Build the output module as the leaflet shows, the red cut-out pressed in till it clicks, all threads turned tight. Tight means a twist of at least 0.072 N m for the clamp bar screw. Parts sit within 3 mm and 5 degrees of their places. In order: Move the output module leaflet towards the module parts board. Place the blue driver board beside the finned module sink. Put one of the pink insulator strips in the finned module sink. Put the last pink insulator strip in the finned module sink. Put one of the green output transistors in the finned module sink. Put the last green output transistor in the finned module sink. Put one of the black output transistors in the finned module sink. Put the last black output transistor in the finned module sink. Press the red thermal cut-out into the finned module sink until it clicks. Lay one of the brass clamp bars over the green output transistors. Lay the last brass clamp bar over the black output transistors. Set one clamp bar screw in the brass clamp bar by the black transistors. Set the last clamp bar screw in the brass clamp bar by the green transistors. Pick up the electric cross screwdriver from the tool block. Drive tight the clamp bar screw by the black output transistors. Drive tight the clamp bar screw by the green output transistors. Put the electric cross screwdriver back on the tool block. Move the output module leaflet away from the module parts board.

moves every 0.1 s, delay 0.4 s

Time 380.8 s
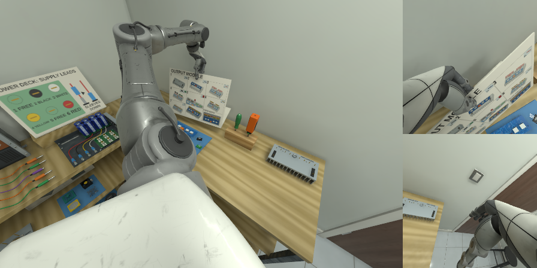C545 R616562274500600500589500545104t509490633i525612635m507613635r489613631e626522182 L492582453481595475444468424000t517459634i528445634m507445635r489447630e445524369 E563545

Lt494473488i496515493r500502499
Lt494473488
Lt494473488
Lt494473488
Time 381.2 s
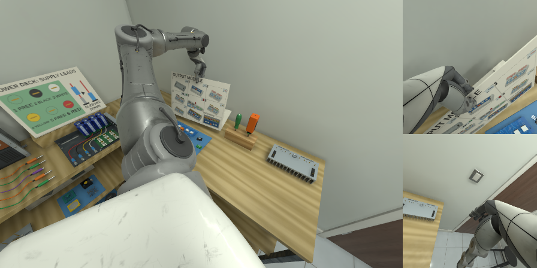C545 R616562274500600500589500545104t509490633i525612635m507613635r489613631e626522182 L493587454481595475443469424000t517458633i526443635m507445635r489447630e445525370 E563545

Lt494473488i496514494
Lt494473488
Lt494473488
Lt494473488i496515493
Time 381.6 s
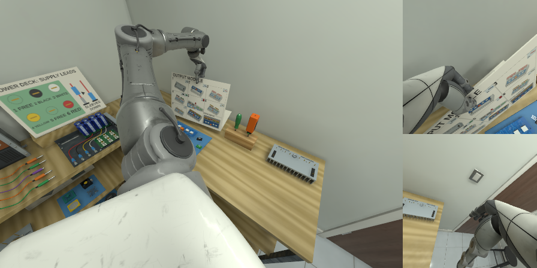C545 R616562274500600500589500545104t509490633i525612635m507613635r489613631e626522182 L493587454481595475443469424000t517458633i526444635m507445635r489446630e445524370 E563545

L500497498t494473488
Lt494473488i497516492
Lt494474488i498518492
Lt494474488i498517492
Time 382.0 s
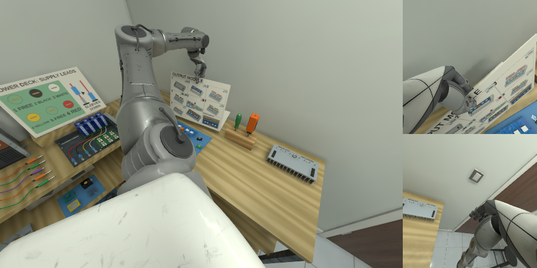C545 R616562274500600500589500545104t509490633i525612635m507613635r489613631e626522182 L493587454481595475443469424000t517458633i525443635m507445635r489447630e445524370 E563545

Lt494474488i497516493
Lt494473488i496514493
Lt494473488i495511495r500504498
Lt494473488i496513494
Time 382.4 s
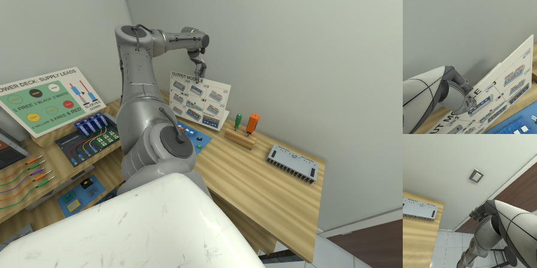C545 R616562274500600500589500545104t509490633i525612635m507613635r489613631e626522182 L493587454481595475444469424000t517458633i524444635m507445635r489447630e445524370 E563545

Lt494473488i497515493
Lt494474488i497517492r500502499
Lt494474488
Lt494473488i497516492
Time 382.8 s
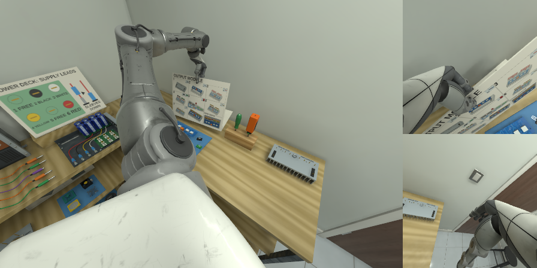C545 R616562274500600500589500545104t509490633i525612635m507613635r489613631e626522182 L493587454481595475443469424000t517458633i525444635m507445635r489446630e445524370 E563545

Lt494474488
Lt494474488i497515493
Lt494473488i495510496
Lt494472488
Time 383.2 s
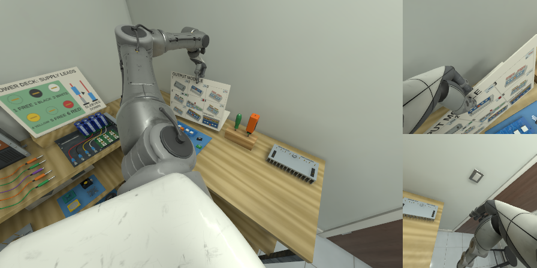C545 R616562274500600500589500545104t509490633i525612635m507613635r489613631e626522182 L493587454481595475443469424000t517458633i524444635m507445635r489447630e445524370 E563545

L499498498t494473488i495511495r500505498
L500504497500501499500t494474488i495514493
L502509495500502499500t494474488i496516492r500502499
L503512495500502499500t494474488i497517492
